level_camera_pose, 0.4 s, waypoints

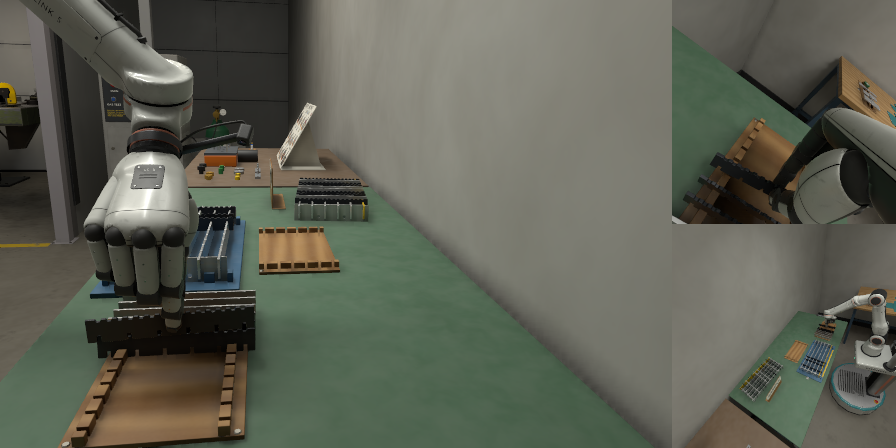R -192 270 558, 1 100 0, 15 0 -99, 0, tips 21 55 175, 23 75 178, 9 62 92, -14 58 83, -30 58 74. Base. Camera 344, 1 26 96, 100 -2 0
R452567390501600500515500401000t500500500i500500500m500500500r500500500l500500500 B500500500

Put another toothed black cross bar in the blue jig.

R447561408498600498513499401000t502513496i502485495m500502497r500502497l500502498
